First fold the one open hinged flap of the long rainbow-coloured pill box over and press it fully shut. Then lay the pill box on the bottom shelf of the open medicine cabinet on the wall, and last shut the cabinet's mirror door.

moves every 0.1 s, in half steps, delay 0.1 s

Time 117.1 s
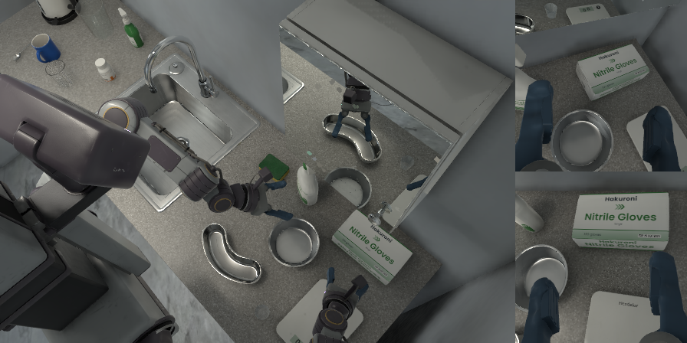C564 R536764299534567566589500454072e497705210 L501739343582557512514500401072e417675369

done
